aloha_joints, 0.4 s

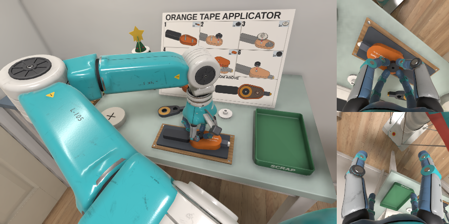R joints 108 21 -69 107 106 -90 19, 286 43 152, 0 0 -100, 0 100 0, 126, tips 0 -73 123, 72 0 123, 0 72 123, -72 0 123. L joints 22 99 -21 130 -85 82 -131, 320 416 48, 0 0 -100, -99 -11 0, 22, tips 0 18 122, 17 0 122, 0 -18 122, -19 0 122. Torso joints 353. Camera 17 249 465, 55 49 -68, 57 -81 -12
[0.388, 1.731, -0.360, 2.264, -1.477, 1.430, -2.289, 0.18, 0.000, 0.018, 0.122, 0.017, 0.000, 0.122, 0.000, -0.018, 0.122, -0.019, 0.000, 0.122, 1.891, 0.372, -1.196, 1.868, 1.848, -1.571, 0.333, 1.00, 0.000, -0.073, 0.123, 0.072, 0.000, 0.123, 0.000, 0.072, 0.123, -0.072, 0.000, 0.123, 0.353]

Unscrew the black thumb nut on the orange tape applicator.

[0.389, 1.736, -0.364, 2.264, -1.472, 1.427, -2.002, 0.05, 0.000, 0.010, 0.119, 0.006, 0.000, 0.117, 0.000, -0.005, 0.117, -0.005, 0.000, 0.116, 1.892, 0.372, -1.196, 1.868, 1.848, -1.571, 0.333, 1.00, 0.000, -0.073, 0.123, 0.072, 0.000, 0.123, 0.000, 0.072, 0.123, -0.072, 0.000, 0.123, 0.353]
